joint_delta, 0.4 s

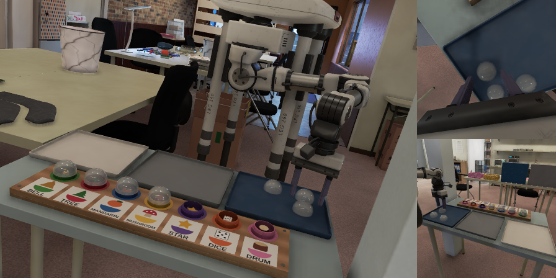R joints -98 96 92 106 -95 -86 -7, 584 350 51, 0 0 -100, 0 -100 0, 59. Torso joints 511. Base. Camera 1405 417 411, -87 -38 -32, -45 88 17

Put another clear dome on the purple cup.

R502484529500523524498497 B500500500
